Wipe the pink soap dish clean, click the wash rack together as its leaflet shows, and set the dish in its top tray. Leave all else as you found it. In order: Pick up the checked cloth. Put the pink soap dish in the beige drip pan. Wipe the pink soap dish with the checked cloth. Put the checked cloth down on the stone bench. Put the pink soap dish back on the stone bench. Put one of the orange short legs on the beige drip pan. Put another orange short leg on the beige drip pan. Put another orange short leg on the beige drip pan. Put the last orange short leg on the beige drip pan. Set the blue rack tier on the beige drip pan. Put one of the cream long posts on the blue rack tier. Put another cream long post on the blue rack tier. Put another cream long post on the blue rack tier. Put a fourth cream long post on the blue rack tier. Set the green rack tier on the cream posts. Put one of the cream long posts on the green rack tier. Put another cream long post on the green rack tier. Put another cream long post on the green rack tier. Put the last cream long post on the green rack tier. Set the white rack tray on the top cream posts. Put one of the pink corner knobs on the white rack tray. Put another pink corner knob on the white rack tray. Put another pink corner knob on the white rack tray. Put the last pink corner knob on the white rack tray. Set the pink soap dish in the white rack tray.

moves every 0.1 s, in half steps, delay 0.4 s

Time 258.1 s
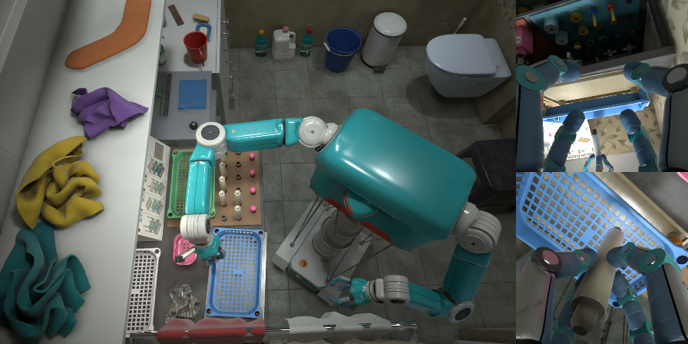C565 R469776299513598482523515596017t500486623i515500623m500516622r484500623e469729380 L574800274436577501540534415050t500532623i532500623m500468623r468500623e669795267

R498526415500534502500
R500526429500528502500
R500518447500522502500
R500510474500514502500
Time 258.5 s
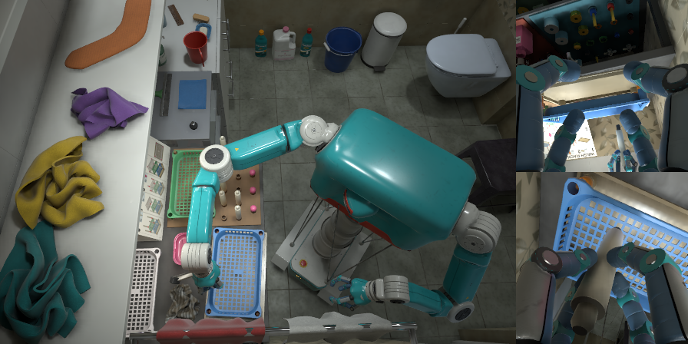C565 R468777279507598480549514586017t500486623i515500623m500516622r484500623e475730360 L574800274436577501540534415050t500532623i532500623m500468623r468500623e669795267

hold
R500498502
hold
R498498502
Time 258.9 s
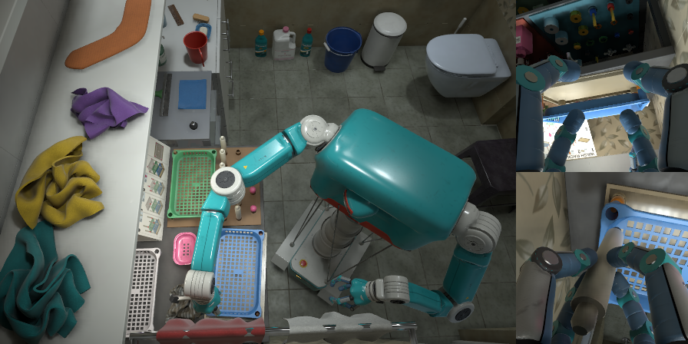C565 R467782264502598480565514574017t500486623i515500623m500516622r484500623e484732343 L574800274436577501540534415050t500532623i532500623m500468623r468500623e669795267

R486500502498500500500
R473502502496500497500
R480502501
R494502501
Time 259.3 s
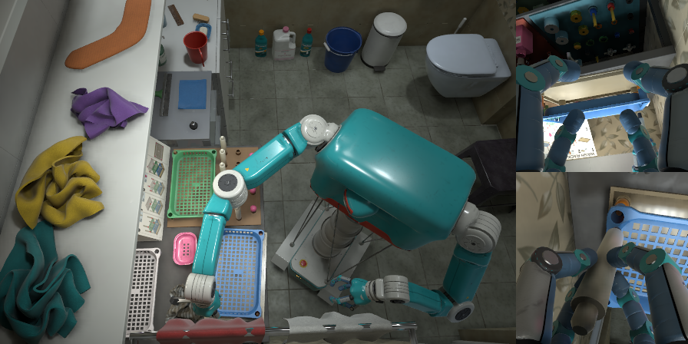C565 R467783262500598480568515572017t500486623i515500623m500516622r484500623e485732342 L574800274436577501540534415050t500532623i532500623m500468623r468500623e669795267

R502508500
R502516502
R502520502
R500520500
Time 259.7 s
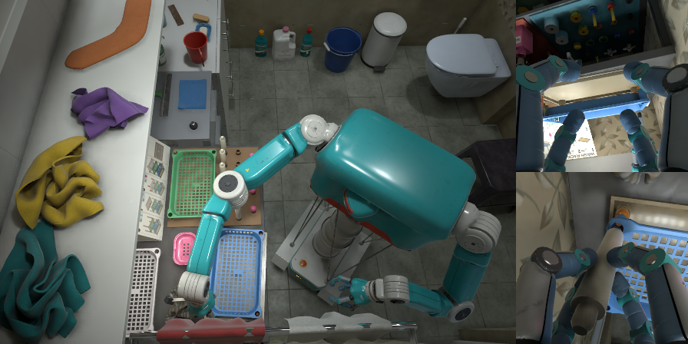C565 R463784262501598478568515571017t500486623i515500623m500516622r484500623e485732342 L574800274436577501540534415050t500532623i532500623m500468623r468500623e669795267

R502520500
R502518502
R499516504
R498518502500500500500m499486493r516500491
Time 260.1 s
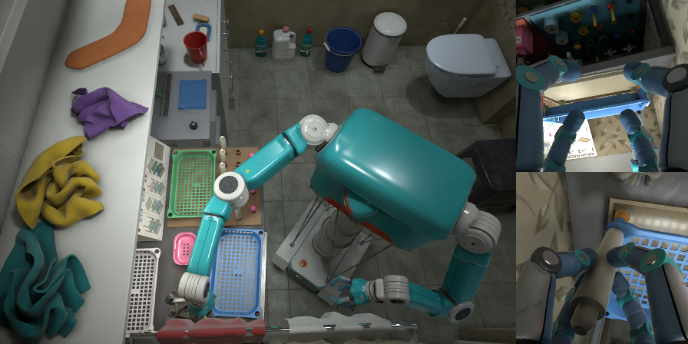C565 R463788262501598478568515571017t500486623i515500623m500516622r484500623e486734342 L574800274436577501540534415050t500532623i532500623m500468623r468500623e669795267

R498518502
R499516504
R499506504
R500498502
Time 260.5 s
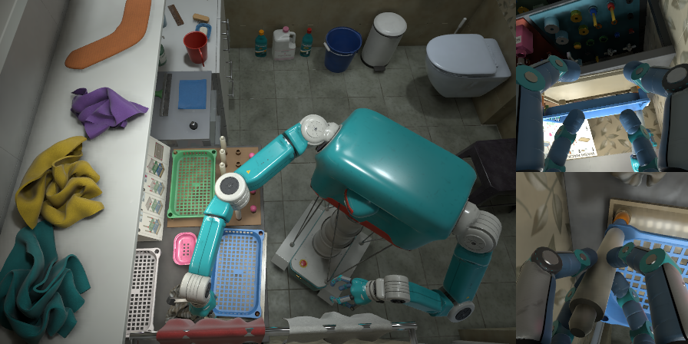C565 R463790262501597477568516571017t500486623i514500622m500516622r484500622e486735341 L574799275436577501540534415050t500532623i532500623m500468623r468500623e669795267

R500498502
R500498502
hold
hold
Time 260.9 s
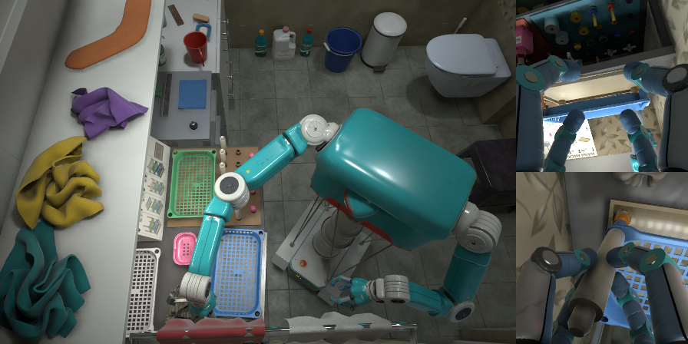C565 R463790262501597477568516571017t500486623i514500622m500516622r484500622e486735342 L574800275436577501540534415050t500532623i532500623m500468623r468500623e669795267

R500496502t500505498i493500497m499493497r508500497
Rt500499500i499500500m500499500r501500500
R500496502t500499500i501500500m500501500r499500500
Rt500497500i503500500m500502500r498500500
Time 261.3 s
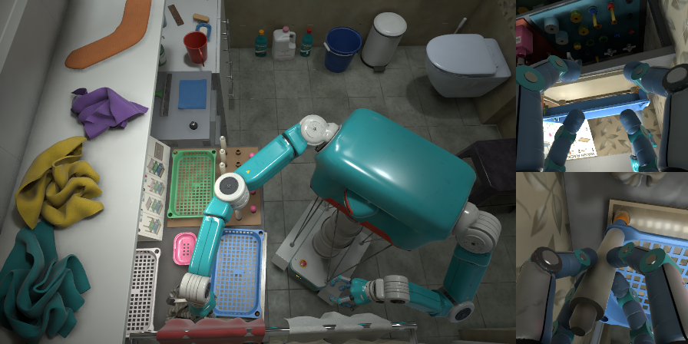C565 R463790262501597478568516571017t500486623i514500622m500516622r484500622e486735342 L574800274436577501540534415050t500532623i532500623m500468623r468500623e669795267

Rt500497499i504500499m500504499r497500499
Rt500492500i509500500m500508500r492500500
Rt500486500i514500500m500514500r484500499
Rm500511501r486500500
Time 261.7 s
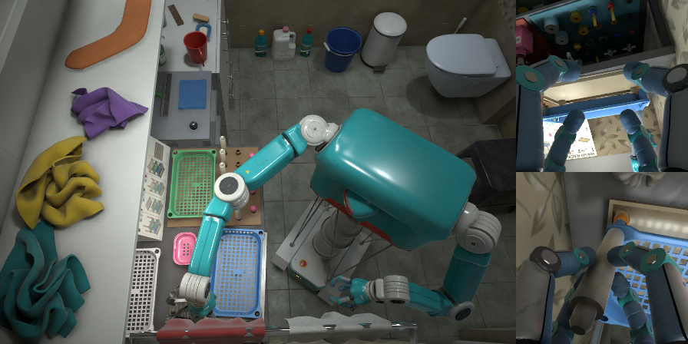C565 R463790262501597478568516571020t500484623i516500623m500517623r483500623e486735342 L574800274436577501540534415050t500532623i532500623m500468623r468500623e669795267

Ri508500500r492500500
hold
hold
R502496502m500501500r501500500
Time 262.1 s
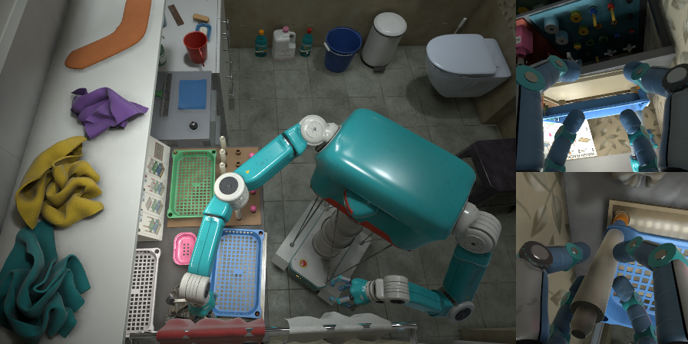C565 R463790262501597478568516571035t500476623i523500623m500525623r475500623e486735342 L574800274436577501540534415050t500532623i532500623m500468623r468500623e669795267

hold
R502496502
hold
hold
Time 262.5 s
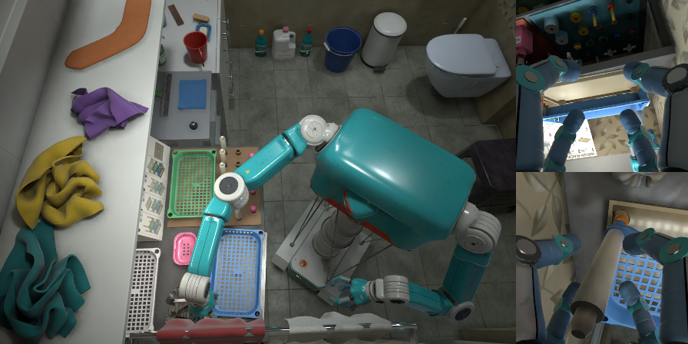C565 R463790262501597478568516571049t500468623i531500623m500531623r467500623e486735342 L574800274436577501540534415050t500532623i532500623m500468623r468500623e669795267

R502468502
R501438504
R502416512500496500500
R504414525500490500500
R504444555500480500500
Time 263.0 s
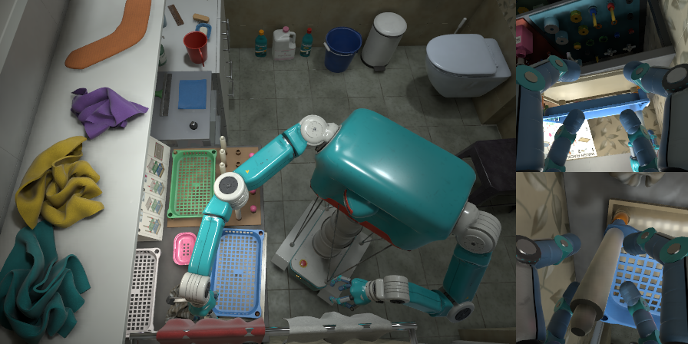C565 R463790262501597478568516571050t500468623i531500623m500532623r468500623e485735342 L574800274436577501540534415050t500532623i532500623m500468623r468500623e669795267

R506480586500470500500
R505496602500466500500
R505498602498464498500
R508498600498464498500
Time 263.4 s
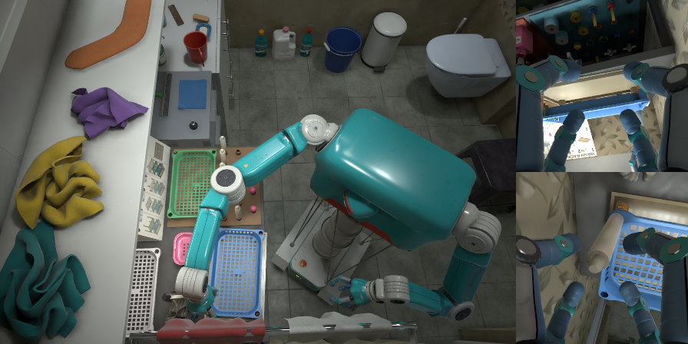C565 R463774264502597478566516574050t500468623i531500623m500532623r468500623e483727345 L574800274436577501540534415050t500532623i532500623m500468623r468500623e669795267

R508498598500464500500
R506498600500464500500
R508498598500464498500
R508500598500466498500
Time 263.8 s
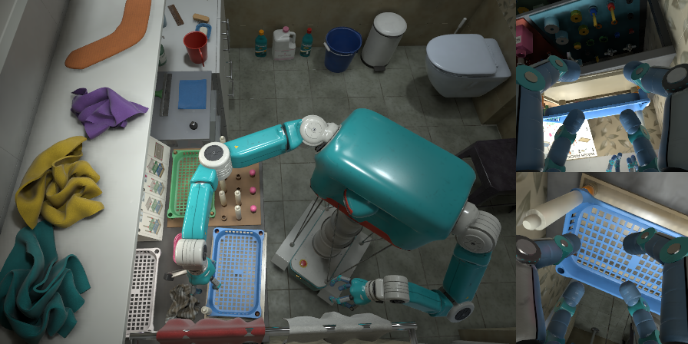C565 R465772284508597478546516587050t500468623i531500623m500532623r468500623e472728366 L574800274436577501540534415050t500532623i532500623m500468623r468500623e669795267

R506500598500466500500
R506500598500464500500
R508502598500464498500
R509510594500466498500
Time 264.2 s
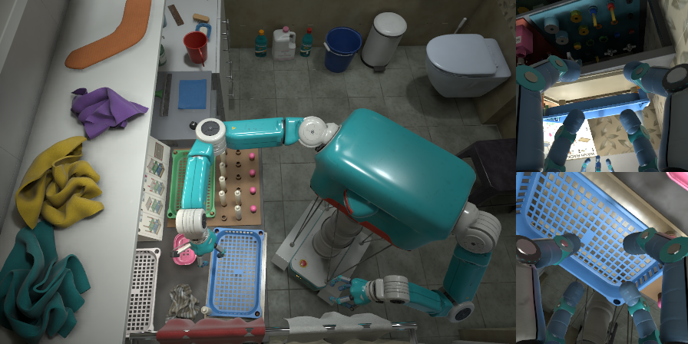C565 R467772306514597480521517596050t500468623i531500623m500532623r468500623e469727387 L574800274436577501540534415050t500532623i532500623m500468623r468500623e669795267

R507520592500466500500
R505530590500464500500
R507536590500464498500
R507540590500464498500
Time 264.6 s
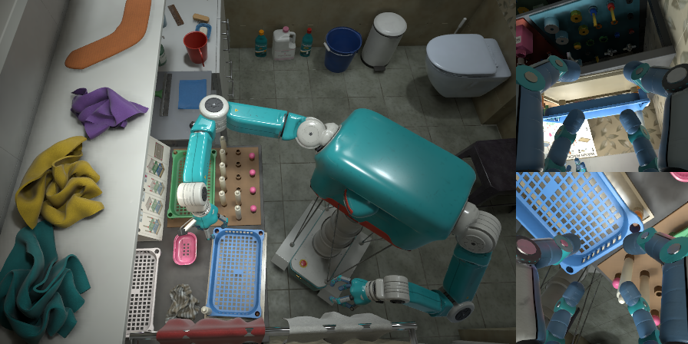C565 R468772327519597484495517598050t500468623i531500623m500532623r468500623e470723407 L574800274436577501540534415050t500532623i532500623m500468623r468500623e669795267

R506538584500466500500
R506532572500472500500
R504524553500478498500
R502512529500488500500
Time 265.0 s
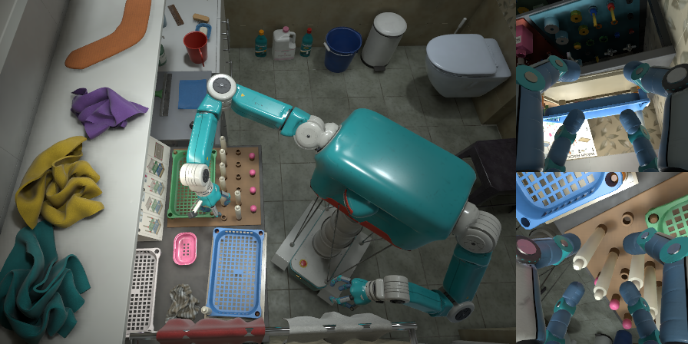C565 R470779348523597489469518594050t500468623i531500623m500532623r468500623e476717422 L574800274436577501540534415050t500532623i532500623m500468623r468500623e669795267

R501502508500496500500
hold
hold
hold
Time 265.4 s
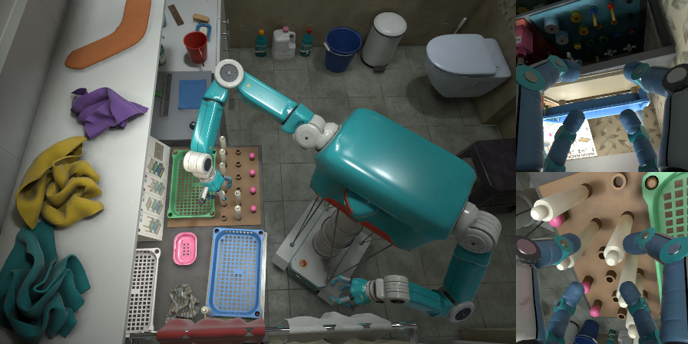C565 R471785362525597494452518586050t500468623i531500623m500532623r468500623e482710430 L574799275436577501540534415050t500532623i532500623m500468623r468500623e669795267

hold
R500500500
hold
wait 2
R501518504t500507500i493500500m500492500r507500500
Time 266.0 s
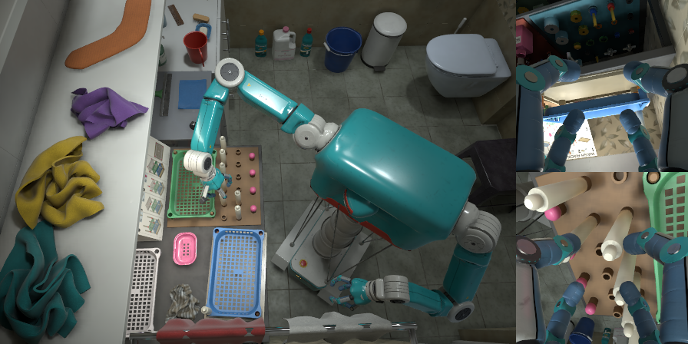C565 R472787364525597495449518584050t500468623i531500623m500532623r468500623e482709430 L574800274436577501540534415050t500532623i532500623m500468623r468500623e669795267

R501540504t500511500i489500500m500488500r511500500
R500562502t500511500i489500500m500488500r511500500
R498572500t500511500i489500500m500487499r511500500
R500562500t500509500i490500500m500494499r510500500
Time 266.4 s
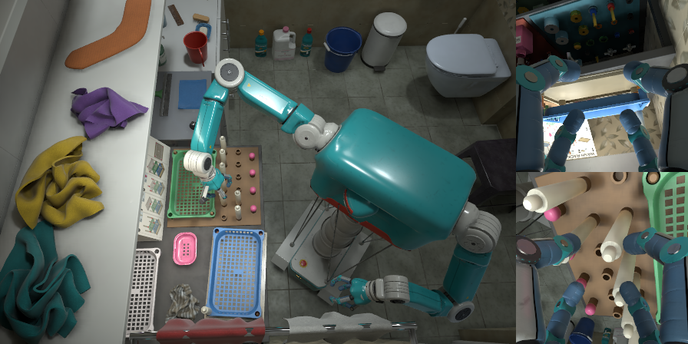C565 R471787364525597495449518584050t500468623i531500623m500532623r468500623e482709430 L574800274436577501540534415050t500532623i532500623m500468623r468500623e669795267

R502542500t500504500i495500500m500495500r504500500
R500520500t500499500i495500500m500501500r505500500
R500504502t500503498i496500498m500495498r504500498
Rt500508496i490500495m500489495r511500495
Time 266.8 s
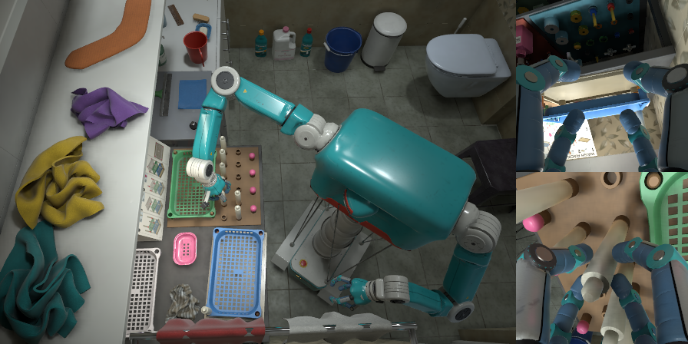C565 R471801365526597495449518584022t500482623i519500623m500518623r481500623e479716429 L574800274436577501540534415050t500532623i532500623m500468623r468500623e669795267

Rt500512494i485500491m500484491r516500491
Rm500484492
hold
hold
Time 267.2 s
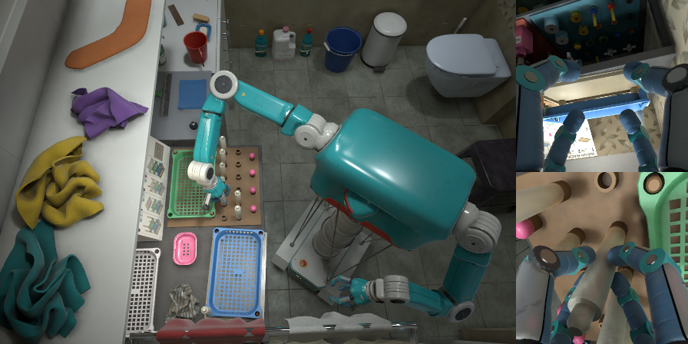C565 R471805365525597495449518584019t500484623i516500623m500517623r483500623e478720428 L574800274436577501540534415050t500532623i532500623m500468623r468500623e669795267

R502466498
R505436493500502500500i486500493
R513422467500508500500
R523422441500514500500
R527428425500516500500e483506467
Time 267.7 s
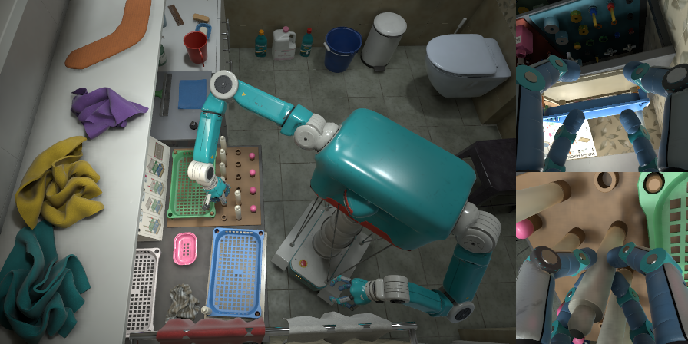C565 R472805365525597495449518584017t500485622i515500622m500515622r484500623e478720428 L574800274436577501540534415050t500532623i532500623m500468623r468500623e669795267

R530436419502518502500e476518456
R535448410502520502500
R536464404500522500500
R535480400500524500500
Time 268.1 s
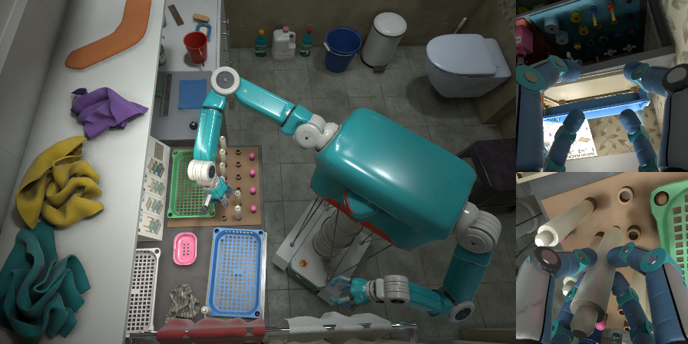C565 R474791357525597493453518587017t500485622i515500622m500515622r484500622e479716427 L574799275436577501540534415050t500532623i532500623m500468623r468500623e669795267

R537492398500524502500
R539496399500522502500
R539496399500522502500
R539496397500524502500
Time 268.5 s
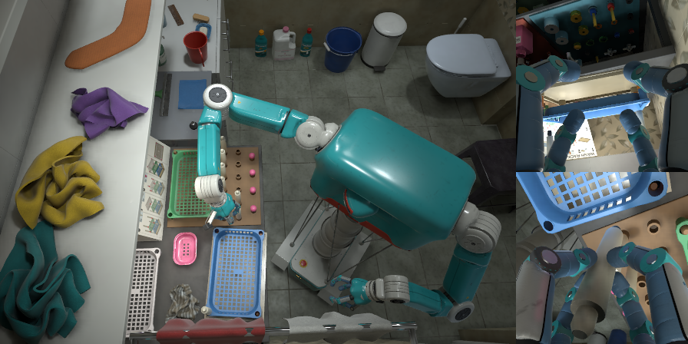C565 R482779335522597490469517593017t500485622i515500622m500515622r485500622e473722414 L574800274436577501540534415050t500532623i532500623m500468623r468500623e669796267

R539496397500524502500
R539498399500524500500
R539498399500522500500
R539498401500522502500
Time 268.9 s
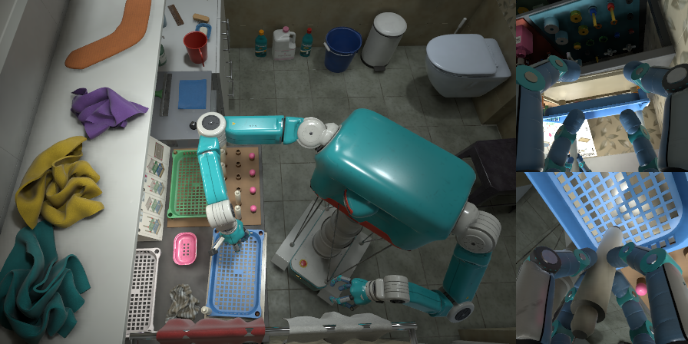C565 R490779312519597487485516598017t500485622i515500622m500515622r485500622e469730393 L574800274436577501540534415050t500532623i532500623m500468623r468500623e669796267

R539502401500522502500
R539506401500522502500
R536510404500522502500
R532510418498520502500
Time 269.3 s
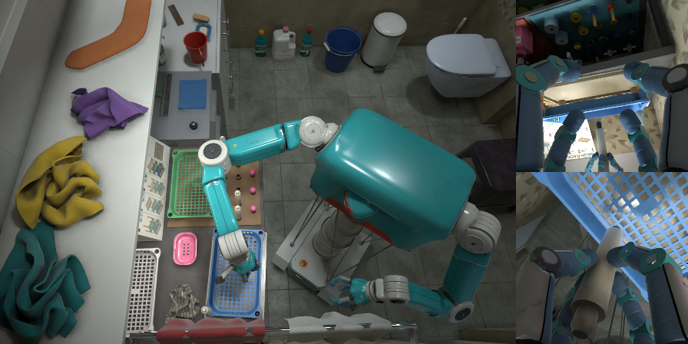C565 R497779292517598485500515599017t500485622i515500622m500515622r485500622e472734369 L574800274436577501540534415050t500532623i532500623m500468623r468500623e669796267

R525508437498514502500
R513502467500508502500
R505500493
R502498502498500500500
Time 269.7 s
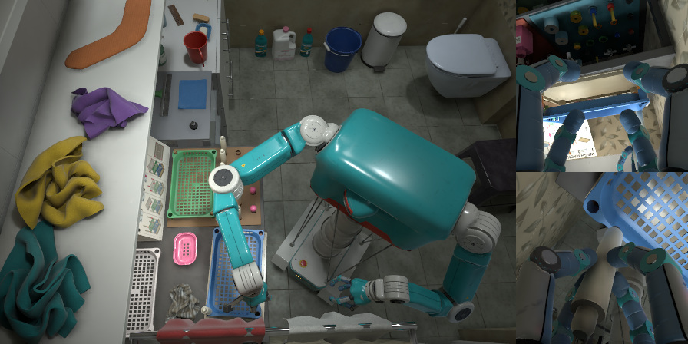C565 R505782267512598484518514597017t500485622i515500622m500515622r485500622e481735348 L574800274436577501540534415050t500532623i532500623m500468623r468500623e669796267

hold
R498496500
R491502495
R483504491
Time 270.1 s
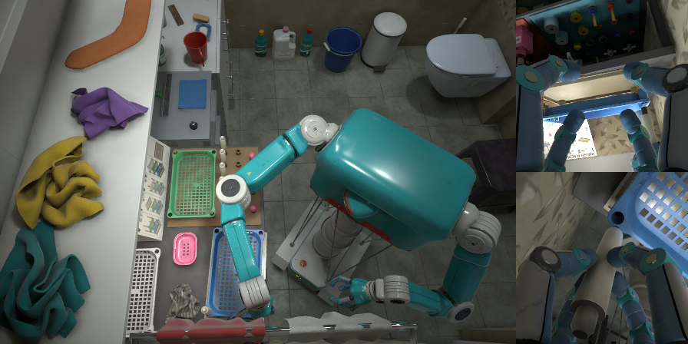C565 R508783261510598483523514596017t500485622i515500622m500515622r485500622e487735340 L574800274436577501540534415050t500532623i532500623m500468623r468500623e669796267

R487504494
hold
R502508502
R502516502
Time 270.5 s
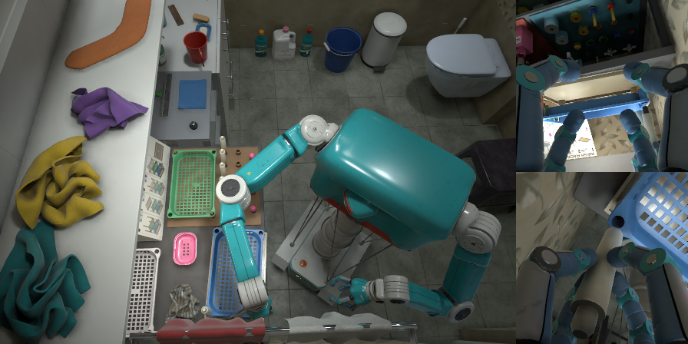C565 R507783260511598482523515596017t500485622i515500622m500515622r485500622e487735340 L574800274436577501540534415050t500532623i532500623m500468623r468500623e669796267

R500522502
R500520500
R502520500
R502518502
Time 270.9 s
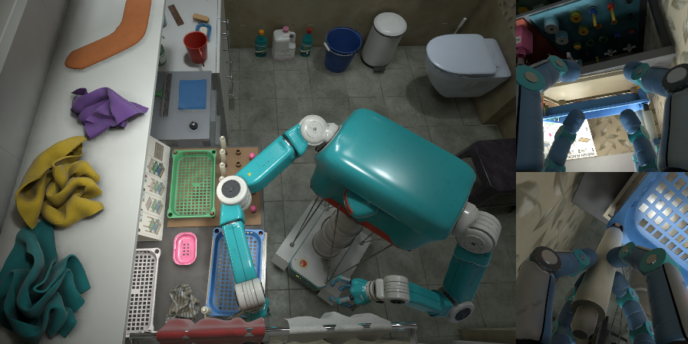C565 R505786259511598482523515596017t500485622i515500622m500515622r485500622e487736340 L574800274436577501540534415050t500532623i532500623m500468623r468500623e669796267

R500512502500500498500
R500516502
hold
hold
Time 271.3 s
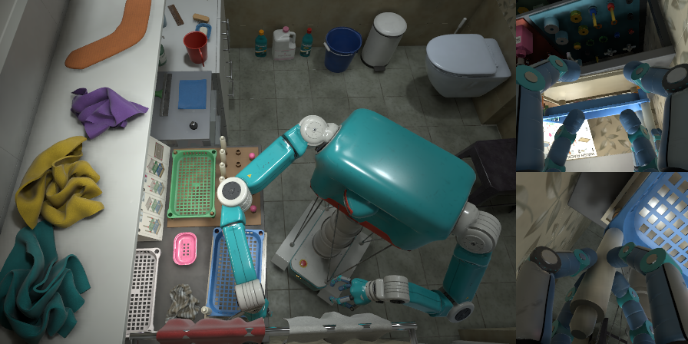C565 R505790259511598482523515596017t500485622i515500622m500515622r485500622e488738340 L574800274436577501540534415050t500532623i532500623m500468623r468500623e669796267

R501504504
R501496504
R500496502
Rt500509496m499485492r515500492
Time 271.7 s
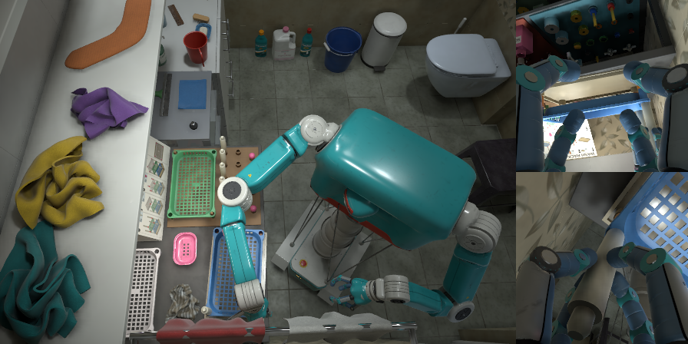C565 R505790259511598481523516596016t500485622i515500622m500515622r485500622e488739340 L574799275436577501540534415050t500532623i532500623m500468623r468500623e669796267

hold
hold
Rt500513493i481500489m499480488r520500488
Rt500523485i469500476m499468475r532500475
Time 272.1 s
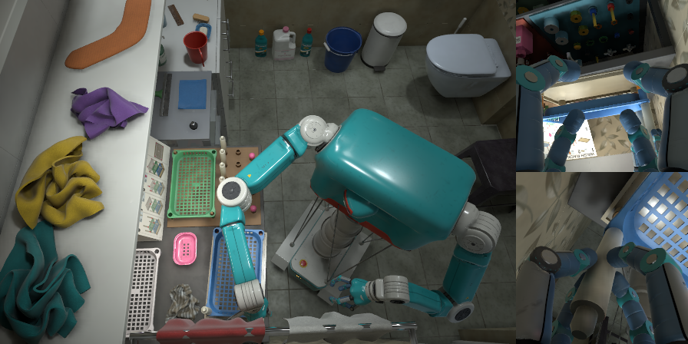C565 R505790259512598482523515596017t500485622i515500622m500515622r485500622e488738340 L574800274436577501540534415050t500532623i532500623m500468623r468500623e669796267

R502498502t500530476i460500462m499460461r540500461
R499502504m499460461
R499506504m499460462
R500510502m499460462
R500516502m499460462
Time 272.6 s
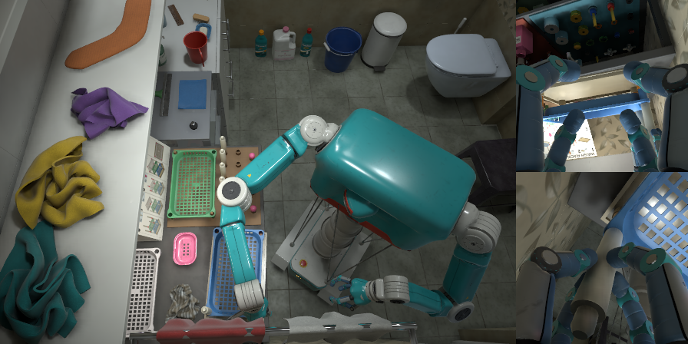C565 R505790259512598482523515596015t500486622i514500622m500515622r485500622e488738340 L574800274436577501540534415050t500532623i532500623m500468623r468500623e669796267

hold
hold
R502506502
R502498500
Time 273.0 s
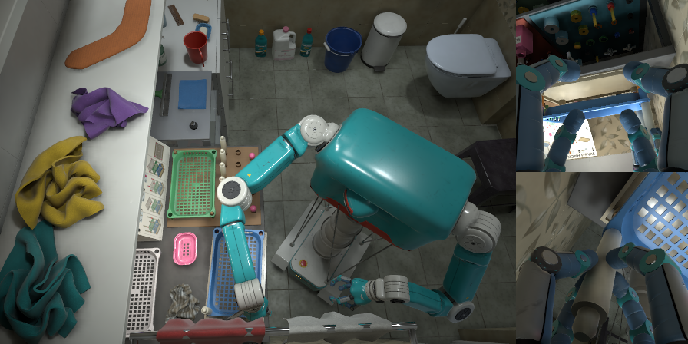C565 R505791260512598482523515596015t500486621i514500621m500515621r486500621e488739340 L574799275436577501540534415050t500532623i532500623m500468623r468500623e669796267

R502496500
hold
hold
hold
Rt500523484i468500475m499467474r533500474
